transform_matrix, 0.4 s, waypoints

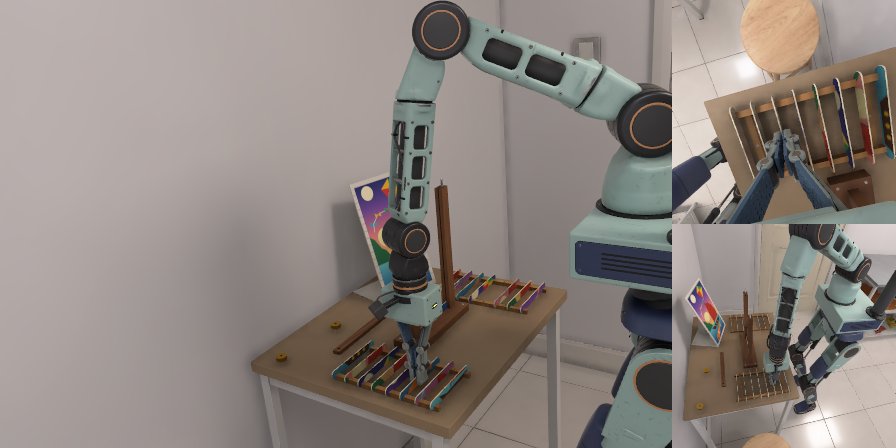R 369 217 28, 0 0 -100, 100 0 0, 1. Base. Camera -227 1105 703, 61 -72 -32, -78 -61 -12
matrix: -0.003 1.000 -0.001 0.369 1.000 0.003 0.002 0.217 0.002 -0.001 -1.000 0.028; gripper: 0.001
base: 0.000 0.000 0.000

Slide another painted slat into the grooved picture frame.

matrix: -0.004 1.000 0.001 0.375 1.000 0.004 0.002 0.188 0.002 0.001 -1.000 0.151; gripper: 0.000
